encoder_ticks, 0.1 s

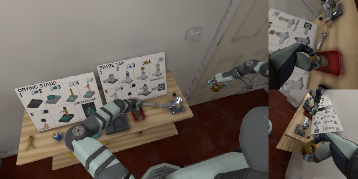R joints 150 41 -15 98 -17 -43 -89, 466 -355 186, 2 1 -100, 44 90 1, 44, tips 12 10 104, 20 65 106, 5 67 105, -8 36 47. L joints 95 39 65 100 32 8 -78, 527 101 59, 0 1 -100, -70 71 1, 22, tips 12 -22 104, 20 -56 105, 5 -56 104, -8 -36 47. Torso joints 777. Base. Camera 109 218 909, 55 -13 -83, -28 -96 -3
3759,2518,1876,3163,1857,1558,1039,44,12,10,104,20,65,106,5,67,105,-8,36,47,3131,2491,2785,3183,2410,2144,1156,22,12,-22,104,20,-56,105,5,-56,104,-8,-36,47,777,0,0,2048

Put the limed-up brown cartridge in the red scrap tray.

3760,2518,1876,3163,1857,1557,1039,29,14,33,100,19,55,103,6,54,102,-8,36,47,3130,2491,2784,3183,2410,2144,1156,42,13,-12,104,20,-69,105,5,-69,105,-8,-35,51,777,0,0,2048
